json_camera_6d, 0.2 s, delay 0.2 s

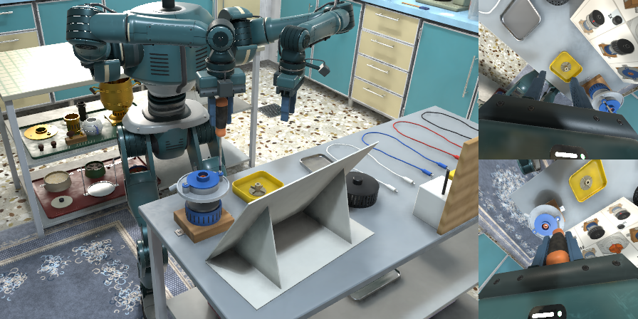R -46 -99 1173, -3 86 51, 95 -14 28, 29. L 135 -130 1329, -3 86 51, -38 46 -80, 47. Base. Camera 822, 2 -86 -51
{"right": {"position": [-0.046, -0.099, 1.173], "rotation": [-0.315, -0.493, 0.811, 0.949, -0.141, 0.283], "gripper": 0.029}, "left": {"position": [0.135, -0.130, 1.329], "rotation": [0.926, 0.219, -0.308, -0.377, 0.462, -0.803], "gripper": 0.047}, "base": [0.000, 0.000, 0.000]}

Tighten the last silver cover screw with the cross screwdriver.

{"right": {"position": [-0.049, -0.098, 1.172], "rotation": [-0.955, -0.170, 0.242, 0.295, -0.484, 0.824], "gripper": 0.000}, "left": {"position": [0.135, -0.130, 1.329], "rotation": [0.926, 0.219, -0.308, -0.377, 0.462, -0.803], "gripper": 0.047}, "base": [0.000, 0.000, 0.000]}
